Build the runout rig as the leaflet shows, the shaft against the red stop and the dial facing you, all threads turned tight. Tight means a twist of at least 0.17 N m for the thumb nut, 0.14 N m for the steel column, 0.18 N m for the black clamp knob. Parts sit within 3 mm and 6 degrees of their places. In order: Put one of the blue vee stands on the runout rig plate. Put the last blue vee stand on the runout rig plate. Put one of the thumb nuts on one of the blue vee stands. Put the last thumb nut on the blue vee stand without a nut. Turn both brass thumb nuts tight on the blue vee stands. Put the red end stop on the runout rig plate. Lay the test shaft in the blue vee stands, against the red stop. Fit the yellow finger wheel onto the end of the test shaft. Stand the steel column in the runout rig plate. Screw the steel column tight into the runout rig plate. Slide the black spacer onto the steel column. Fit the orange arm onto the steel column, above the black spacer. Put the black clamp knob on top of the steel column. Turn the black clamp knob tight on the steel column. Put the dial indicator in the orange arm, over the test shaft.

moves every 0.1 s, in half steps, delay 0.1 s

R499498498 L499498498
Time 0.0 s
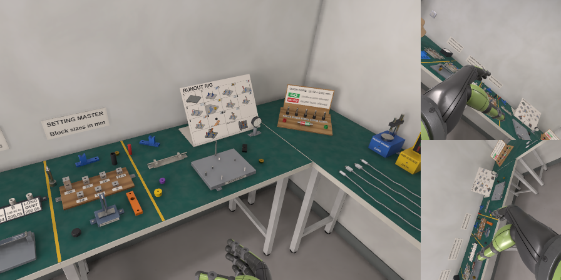C535 R512625334416505553552534578096t515488623i521606624m504606625r487607622l472604602e591667295 L427626300530506595592524469096t515512623i521394624m504394625r487393622l472396602e380676223

R499494498 L499494498
R499484498e500488500 L499486498e500486500
R498472497e499474503 L499472498e500472500
R496460498e499462503 L496460498e500462500
R497450499e501454497 L496452498e501456502
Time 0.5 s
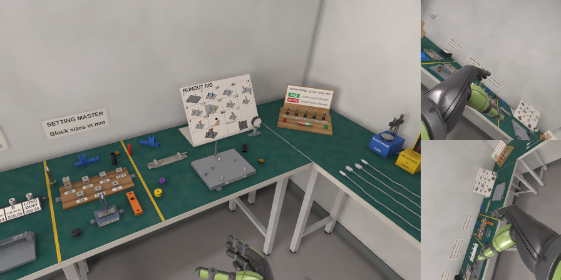C535 R512621334416505553552534578096t515488623i521606624m504606625r487607622l472604602e591664295 L427621300530506595592524469096t515512623i521394624m504394625r487393622l472396602e380672223

R499444498e501450494 L499446498e504452502
R499454498e501458497 L501454497e502458503
R499462498e501464502 L499462498e500462500
R499458498e499462503 L497458499e500458500
R496456498e498460501 L496456498e500458500
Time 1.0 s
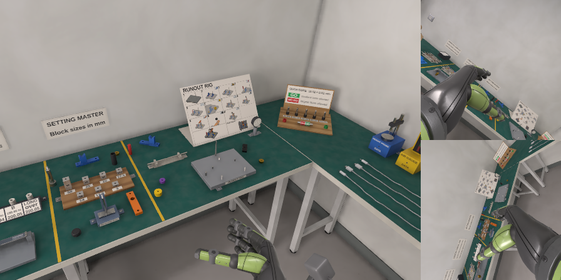C535 R512608334416505553552535578096t515488623i521606624m504606625r487607622l472604602e591651294 L427609301530506595592524469096t515512623i521394624m504394625r487393622l472396602e380660223

R496460498e500464500 L498462497e501462502
R499462498e501466502 L498464497e501464502
R501460497e499464503 L499460498e501460502
R499456498e499460503 L501456497e501458502
R498456497e500460500 L501456497e501456502
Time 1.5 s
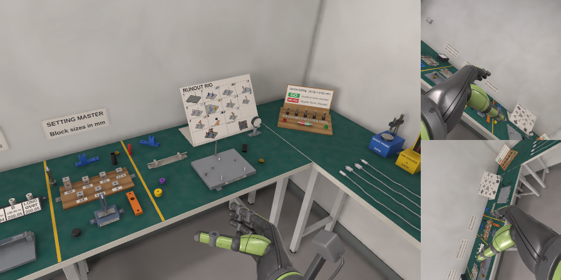C535 R512597334416505553552535578096t515488623i521606624m504606625r487607622l472604602e591640294 L426598301530506595592524469096t515512623i521394624m504394625r487393622l472396602e380649223

R498458497e500462500 L498460497e500460500
R498468497e499472506 L498468497e499466498
R499480498e498484508 L499480498e497476499
R499492498
hold
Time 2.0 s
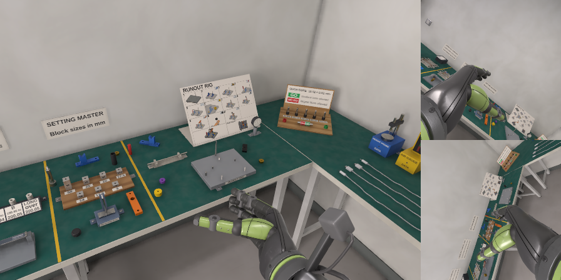C535 R512589334416505553552534578096t515488623i521606624m504606625r487607622l472604602e591631295 L427589301530506595592524469096t515512623i521394624m504394625r487393622l472396602e380639223

hold
hold
hold
hold
Li501500500r500505501
Lm501500500r500528499l501515506
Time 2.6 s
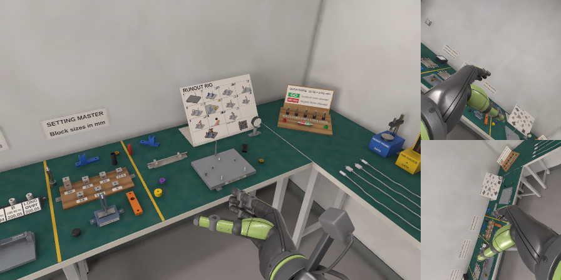C535 R512589334416505553552535578096t515488623i521606624m504606625r487607622l472604602e591631295 L427590301530506595592524469096t515512623i521394624m504394625r487393622l472396602e380639223

Li502500500m502500500r501560478l505546502
Lr502560452l507564478
Lr504536447l506549454
Ll503521458
Ll500500478
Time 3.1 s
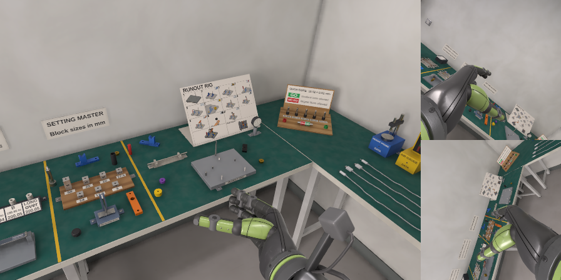C535 R512589334416505553552535578096t515488623i521606624m504606625r487607622l472604602e591631295 L427590301530506595592524469096t515512623i523394624m506394625r490460573l478463574e380639223

Ll500498493
Lr500500499
Ri501500500r500495501 Ll501500497
Rm501500500r500472499l501485506
Ri502500500m502500500r501440477l505454502
Rr502441452l507436478
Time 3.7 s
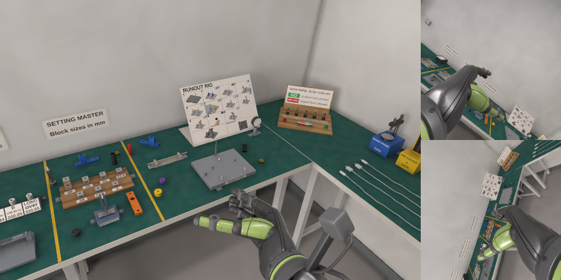C535 R512589334416505553552535578096t515488623i522605624m504606625r487604622l472604602e591631295 L427590301530506595592524469096t515512623i523394624m506394625r490460566l478461560e380639223

Rr504464447l506451454
Rr502491466l504479458
Rl501499479
Rr500501497l500501493
Rr500500499l500501497 L493504493498500501500t500491501i501512501m500509500
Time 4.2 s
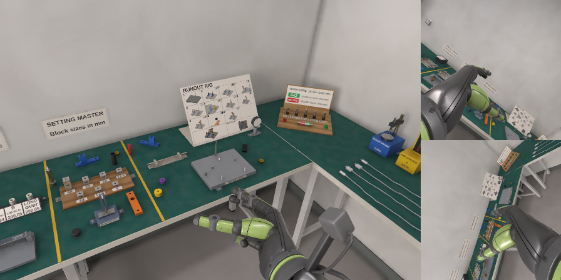C535 R512589334416505553552535578096t515488623i523606624m506606625r490540568l478538564e591631295 L427590301530506595592524469096t515512623i523394624m506394625r490460566l479461559e380639223

Rr500500499 L480520484493502500500t500488501i501515501m500512500
Rl501500498 L465538476487504502500t500488501i500514500m500512500
Rl501500499 L449556467481504503500t500488500i500511500m500512500
L440566461476504504500t500487500i500512500m500512500
L439570459474504505500t500487500i500513500m500512500e463534419
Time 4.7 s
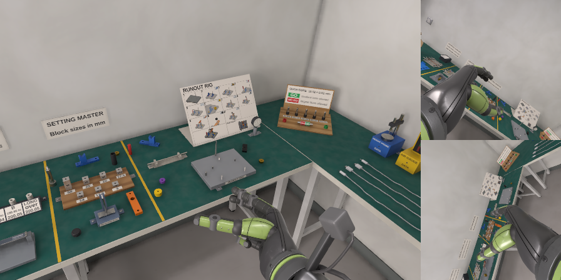C535 R512589334416505553552535578096t515488623i523606624m506606625r490540566l479539560e591631295 L420598296532516593591522465074t515499624i524411625m506408625r490460566l479461559e375645215

L440570461474506505500t500488500i500510500m500512500
L440570461474506505500t500491500i500505500m500506500
L440570461474504505500t500497500i500503500m500505500
L440570461476504504500t500498500i500501500m500504500
L440570463476506504500t500496499i500503499m500504499r500500499
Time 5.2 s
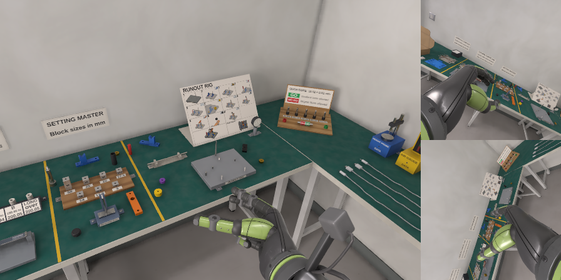C535 R512589334416505553552535578096t515488623i523606624m506606625r490540566l479539560e591632295 L405617286535537586589517457045t515483624i524425625m506422625r490460566l479461559e367655192

L438570462474506505500t500499500i500501500m501502500r500500499
L438570462474504505500t500493499i500503499m500503499
L440570463474504505500t500500501i500499500m500500501r500500501e505506425
L440572463474504505500t500501500i500499500m500499500
L440572463474504505500i500498501
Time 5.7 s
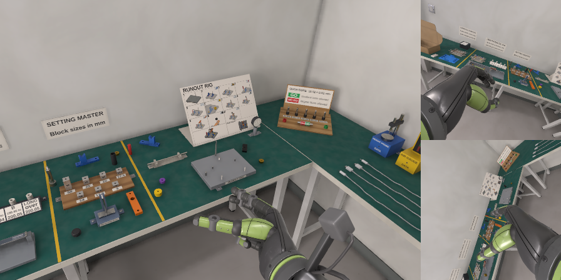C535 R512589334416505553552534578096t515488623i523606624m506606625r490540566l479539560e591632295 L386640275537559572586509449036t515478624i524428625m506427625r490460566l479461559e367660170

L443568466477504506500
L451560470479504504500
L460548476483504504500
L472532483488502503500
L482520488492502503500
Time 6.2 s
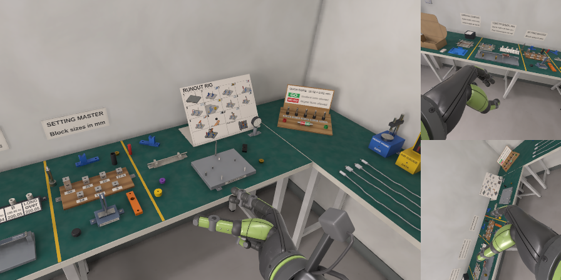C535 R512589334416505553552534578096t515488623i523606624m506606625r490540566l479539560e591631295 L372658265537574557583502445041t515481624i524426626m506425625r490460567l479461559e369661157

L491510494496500501500
L496504498
hold
hold
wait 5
L499498498
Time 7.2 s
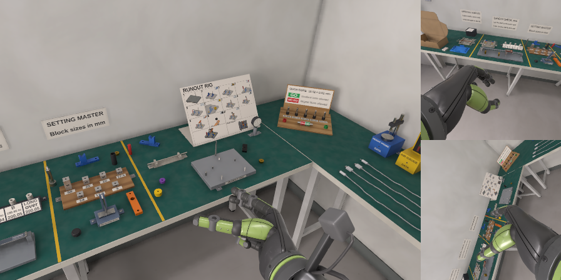C535 R512589334416505553552534578096t515488623i523606624m506606625r490540566l479539560e591631295 L369662264536576554583500444041t515481624i524426626m506425625r490460567l479461559e370661156

R499502503
R498508508499498496500
R496516515497494492500 L500498500
R493524522496492491500e502518506
R489534527497490488500e500522507
R484540530497486485500e496526512
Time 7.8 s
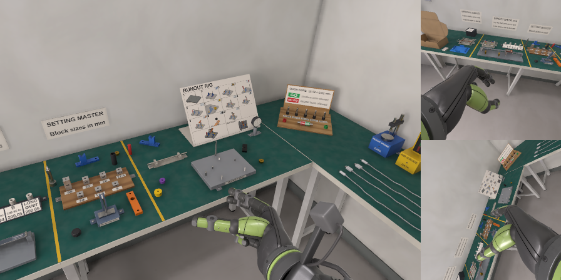C535 R511592336414509551551534579096t515488623i523606624m506606625r490540566l479539560e591634296 L369661263536576554583500444041t515481624i524426626m506425625r490460567l479461559e370661156

R479548533495484482500e496528515
R473556535497480481500e493536519
R466562535498476479500e487538523
R456566532499474477500
R447572525501470476500
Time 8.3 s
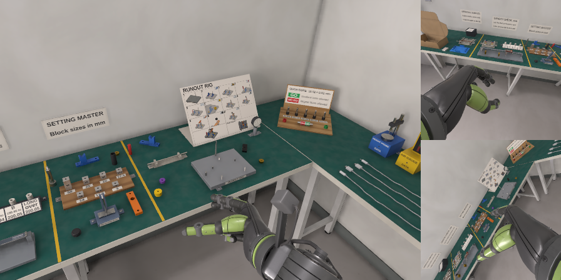C535 R504608346410527534541528587096t515488623i523606624m506606625r490540566l479539560e589643301 L369661264536576554583500444041t515481624i524426626m506425625r490460567l479461559e370661156

R440576518501466476500e474540529
R434576513503464476500
R428574507506462477500e458542538 Le499498498
R427572495509460477500e439564557
R412572487512456475500e444540549
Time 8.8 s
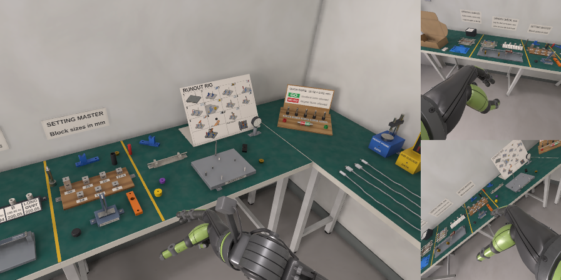C535 R488630351412547507518519596096t515488623i523606624m506606625r490540566l479539560e584650307 L369661264536576554583500444041t515481624i524426626m506425625r490460567l479461559e370660156

R421570485513460477500e462518530
R431564479514462481500e462518525
R436556473513462484500e462510523
R442552471513466484500e466502520
R449546474514470486500e469502518
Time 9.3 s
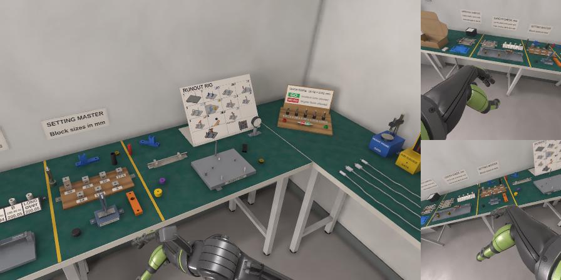C535 R467650346427565481481507598096t515488623i523606624m506606625r490540566l479539560e571658317 L369661264536576554583500444041t515481624i524426626m506425625r490460567l479461559e370661156

R457540476511474488500e474500515
R466530477509478489500e477498513
R475522481509482492500e482498509
R484516487507488496500
R493508493503494498500
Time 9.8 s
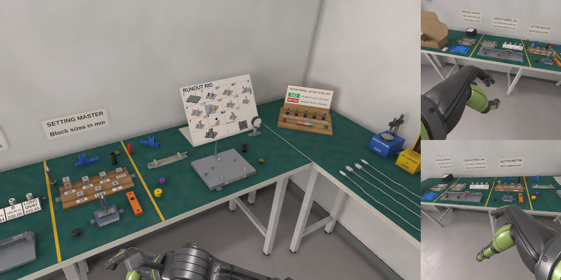C535 R456661339441576472459501591096t515488623i523606624m506606625r490540566l479539560e564657321 L369662264536576554583500444041t515481624i524426626m506425625r490460567l479461559e370660155

R499502496
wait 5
R503496498
hold
hold
hold
B501499500
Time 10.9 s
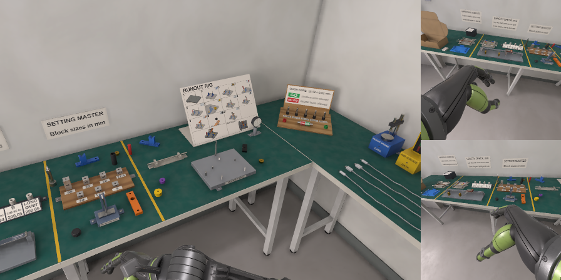C535 R455662339442577472456500590096t515488623i523606624m506606625r490540566l479539560e563658321 L369662264536576554583500444041t515481624i524426626m506425625r490460567l479461559e370660155

B503496499
B507493498
B511489498
B515484497
B518480496
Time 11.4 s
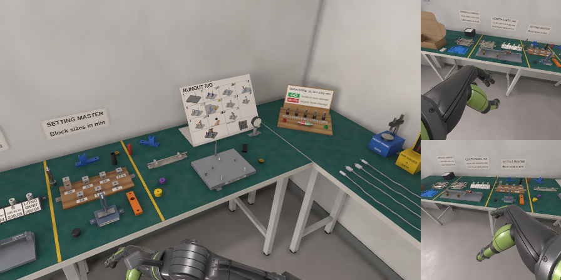C535 R456662343442577472457500590096t515488623i523606624m506606625r490540566l479539560e564658325 L370661269536576554583500444041t515481624i524426626m506425625r490460567l479461559e370660160

R502500503 B522477496
B525473495
B528470494
B531467494
B534464493
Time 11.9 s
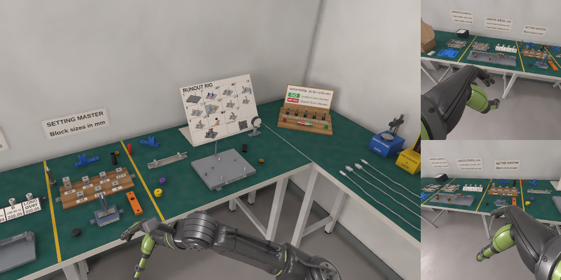C535 R461662364442577473459500591096t515488623i523606624m506606625r490540566l479539560e568658342 L373661291537576553582500442041t515481624i524426626m506425625r490460567l479461559e371660181

B536460493
B538458492
B541456492
B543454491
B545451491
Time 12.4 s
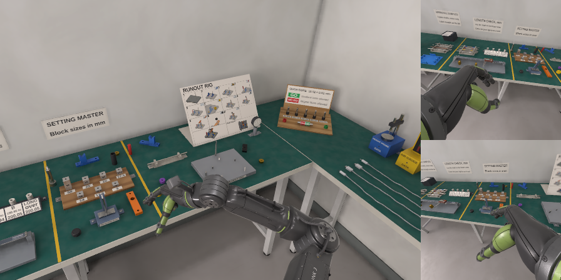C535 R468662392441577475461500592096t515488623i523606624m506606625r490540566l479539560e575658370 L379661322539576552580500440041t515481624i524426626m506425625r490460567l479461559e374660214

B546450490
B547449490
B548448490
B549447490
B549447490
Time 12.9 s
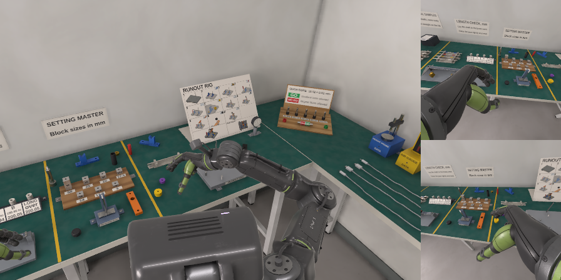C535 R481662435440577477465500594096t515488623i523606624m506606625r490540566l479539560e586658405 L389662369541576550578500437041t515481624i524426626m506425625r490460567l479461559e380660257

B549446490
B549446490
B549447490
B548448490
B547449490
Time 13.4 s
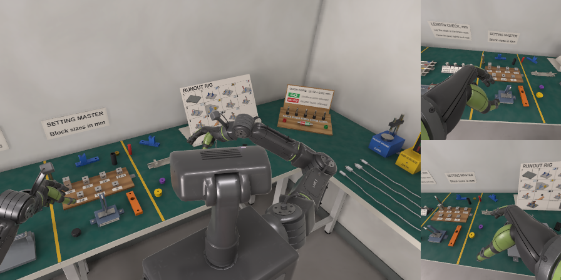C535 R496662476439577480469500595096t515488623i523606624m506606625r490540566l479539560e599658441 L401661413543576548575500434041t515481624i524426626m506425625r490460567l479461559e387660301

B546451491
B545452491
B543454491
B540456491
B538458492
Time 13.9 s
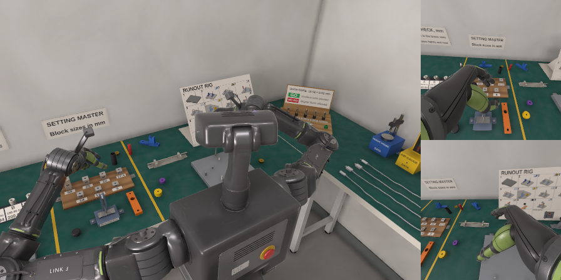C535 R510662512439577482472500596096t515488623i523606624m506606625r490540566l479539560e612658474 L413662453545576547573500431041t515481624i524426626m506425625r490460567l479461559e395660342

R501496494 B536461493
B533464493
B530468494
B527471495
B524474495
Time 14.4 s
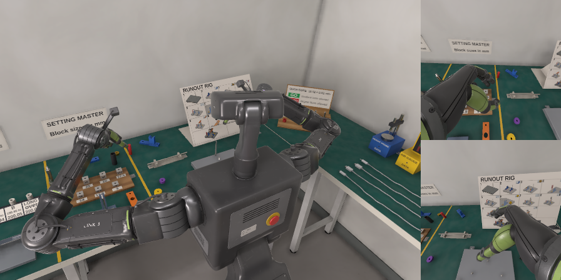C535 R521662536438577483474500597096t515488623i523606624m506606625r490540566l479539560e623658499 L422662479546576546571500429041t515481624i524426626m506425625r490460567l479461559e402660373

B521477495
B518481496
B514485497
B510489498
B507493499
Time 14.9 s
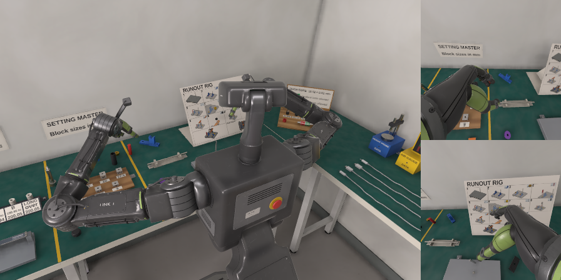C535 R528662552438577484476500597096t515488623i523606624m506606625r490540566l479539560e630658513 L428662497546576545570500428041t515481624i524426626m506425625r490460567l479461559e407660390

hold
hold
hold
hold
hold
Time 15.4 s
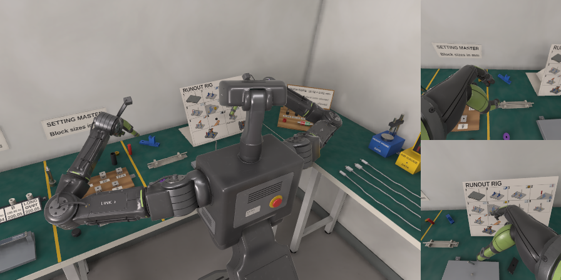C535 R528662554438577485476500597096t515488623i523606624m506606625r490540566l479539560e631658515 L429661499547576545570500428041t515481624i524426626m506425625r490460567l479461559e407660393

hold
hold
hold
hold
R478508496500504500500t500509501i501487501m500491500
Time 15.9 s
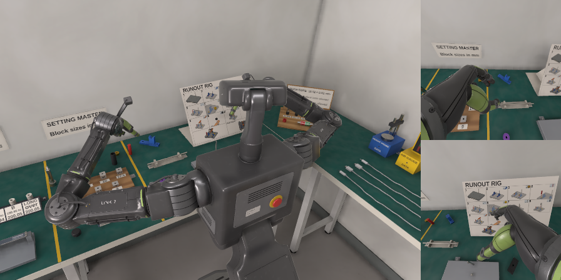C535 R528662554438577484476500597096t515488623i523606624m506606625r490540566l479539560e631658515 L429662499547576545570500428041t515481624i524426626m506425625r490460567l479461559e407660393

R452518493500508500500t500512501i501485501m500488500
R428530490500512500500t500512501i500487500m500488500
R413536488500516500500t500512500i500489500m500488500
R406538485500518500500t500513500i500488500m500488500
R406538485503518501500t500513500i500487500m500488500
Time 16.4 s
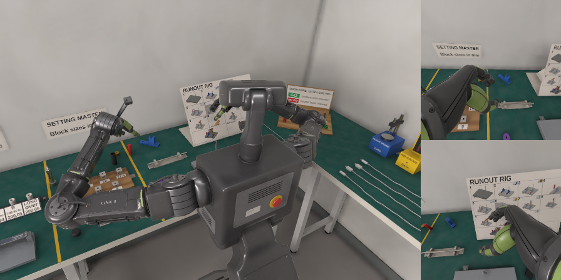C535 R511670553437577491486501599070t515503624i524587625m506590625r490540566l479539560e618662522 L429662499546576545570500428041t515481624i524426626m506425625r490460567l479461559e407660393

R406538485503518501500t500512500i500488500m500488500
R407538487500518500500t500511500i500495500m500488500e396520521
R407538487500518500500i500496500m501495500
R407538487501518502500t500502500i500498500m501495500
R407540487501518502500t500498500i500499500m500499500
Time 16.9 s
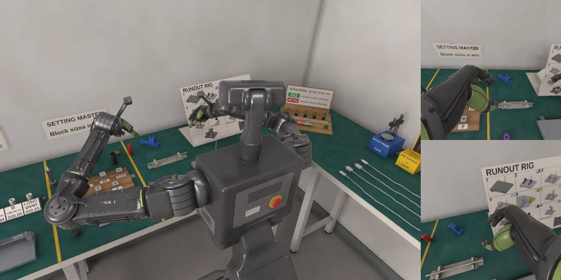C535 R487680551436577501502500600040t515519624i524574625m506575625r490540566l479539560e589669529 L429662499546576545570500428041t515481624i524426626m506425625r490460567l479461559e407660393

R407540487500516500500t500506499i500496499m500495499r500500499l500500499e393516487
R407538487500516500500t500502500i500499500m500499500r501500500e396510480
R411536489502518499500t500508499i500496500m500496499r500500499e399508474
R423534489502516499500t500499500i500501500m500501500r500500501e408508470
R434528491501512502500i500501500l500500501e424506469
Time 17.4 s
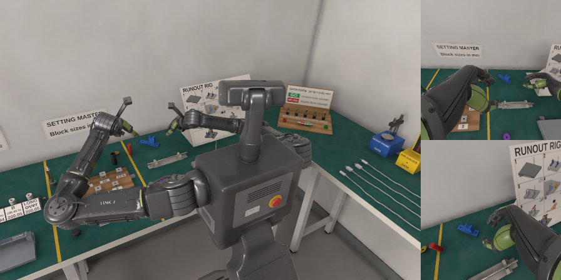C535 R458692548438577513519499598031t515524624i524570625m506571625r490540565l479539559e560674525 L429662499547576545570500428041t515481624i524426626m506425625r490460567l479461559e407660393

R452518493501510502500e445502474
R471512496
R486506497500504500500
R494500499
hold
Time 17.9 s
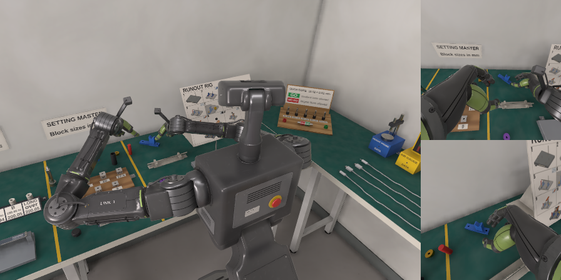C535 R448697547439577517526499597035t515522624i524572625m506572625r490540566l478539560e546675519 L429662499547576545570500428041t515481624i524426626m506425625r490460567l479461559e407660393

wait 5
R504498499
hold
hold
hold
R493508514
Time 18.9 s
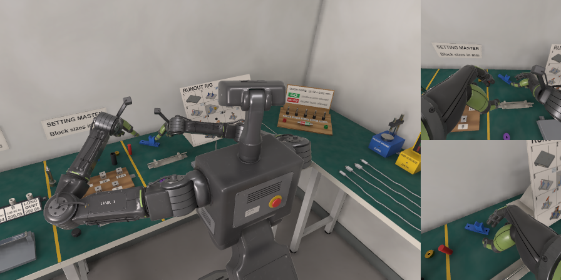C535 R448697547439577517526499597035t515522624i524572625m506572625r490540566l478539560e546675519 L429662499547576545570500428041t515481624i524426626m506425625r490460567l479461559e407660393

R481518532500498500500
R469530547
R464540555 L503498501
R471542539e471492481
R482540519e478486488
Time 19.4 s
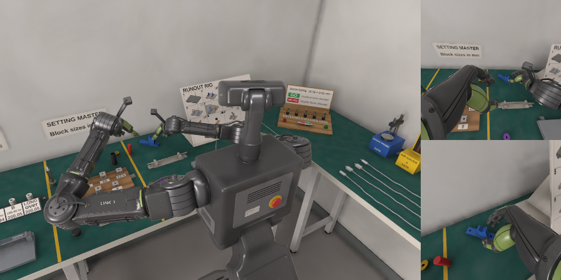C535 R442702555439577517525499597035t515522624i524572625m506572625r490540566l478539560e540675516 L429662499547576545570500428041t515481624i524426626m506425625r490460567l479461559e407661393

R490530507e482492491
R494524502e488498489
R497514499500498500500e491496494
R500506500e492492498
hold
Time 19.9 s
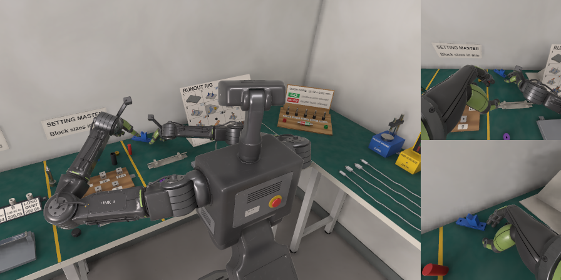C535 R437712560439577516525499597035t515522624i524572625m506572625r490540566l478539560e536673514 L429661499547576545570500428041t515481624i524426626m506425625r490460567l479461559e407660393

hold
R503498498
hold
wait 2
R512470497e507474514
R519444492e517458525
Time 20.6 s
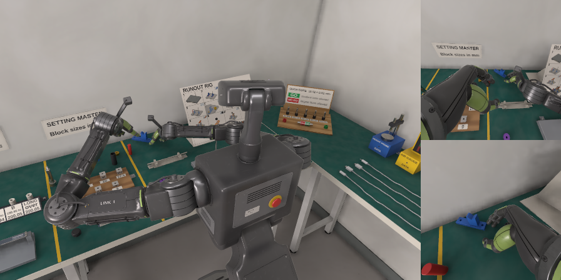C535 R437713560439577516524499597035t515522624i524572625m506572625r490540566l478539560e536672514 L429662499547576545570500428041t515481624i524426626m506425625r490460567l479461559e407660393

R508430483500498500500
R494432473500496500500
R491454479500496500500
hold
R502498499
